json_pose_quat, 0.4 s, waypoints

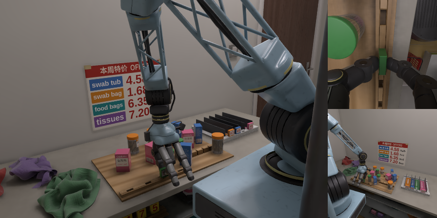R 466 87 53, -6 1 -100, -99 11 6, 5, tips 0 -15 175, 30 117 164, 0 13 177, -30 120 161. Camera -156 552 499, 76 -58 -28, -61 -79 -4
{"arm": {"position": [0.466, 0.087, 0.053], "rotation": [0.018, 0.666, -0.746, -0.024], "gripper": 0.005, "thumb": [0.000, -0.015, 0.175], "index": [0.030, 0.117, 0.164], "middle": [0.000, 0.013, 0.177], "ring": [-0.030, 0.120, 0.161]}}

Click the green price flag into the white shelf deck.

{"arm": {"position": [0.467, 0.080, 0.095], "gripper": 0.000, "thumb": [0.000, 0.013, 0.159], "index": [0.030, 0.104, 0.172], "middle": [0.000, -0.031, 0.148], "ring": [-0.030, 0.107, 0.169]}}
